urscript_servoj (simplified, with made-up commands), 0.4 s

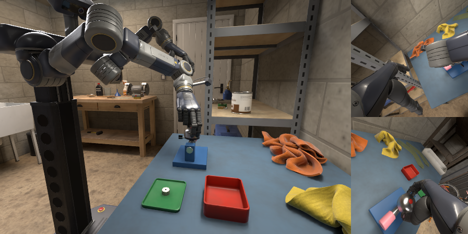R joints 8 107 -118 67 86 -92 123, 585 -140 107, 0 0 -100, 37 -93 0, 50, tips 14 14 124, 23 79 125, 6 79 125, -10 43 55, -22 42 51. L joints -60 94 48 93 -76 -100 -27, 499 80 314, 0 0 -100, -100 0 0, 96, tips 15 12 123, 23 -106 124, 6 -106 125, -10 -40 66, -21 -39 60. Torso joints 548. Base. Camera 637 -707 279, -19 96 -21, 98 19 -1
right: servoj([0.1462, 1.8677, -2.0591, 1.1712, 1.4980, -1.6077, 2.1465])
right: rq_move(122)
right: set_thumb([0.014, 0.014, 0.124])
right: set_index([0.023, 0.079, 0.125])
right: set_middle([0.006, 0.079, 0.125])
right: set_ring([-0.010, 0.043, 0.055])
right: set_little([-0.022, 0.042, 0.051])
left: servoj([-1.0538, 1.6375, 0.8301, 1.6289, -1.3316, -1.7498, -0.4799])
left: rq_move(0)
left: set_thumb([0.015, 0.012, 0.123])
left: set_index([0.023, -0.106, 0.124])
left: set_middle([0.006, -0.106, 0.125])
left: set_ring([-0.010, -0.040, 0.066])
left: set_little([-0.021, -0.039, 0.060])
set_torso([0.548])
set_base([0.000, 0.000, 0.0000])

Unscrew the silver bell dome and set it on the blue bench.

right: servoj([0.2981, 1.8998, -2.0034, 1.3925, 1.3506, -1.3967, 1.9015])
right: rq_move(161)
right: set_thumb([0.016, 0.046, 0.116])
right: set_index([0.023, 0.064, 0.123])
right: set_middle([0.006, 0.066, 0.122])
right: set_ring([-0.010, 0.043, 0.056])
right: set_little([-0.021, 0.041, 0.052])
left: servoj([-1.0553, 1.6357, 0.8303, 1.6287, -1.3314, -1.7488, -0.4780])
left: set_ring([-0.009, -0.040, 0.067])
set_base([0.000, 0.000, -0.0002])
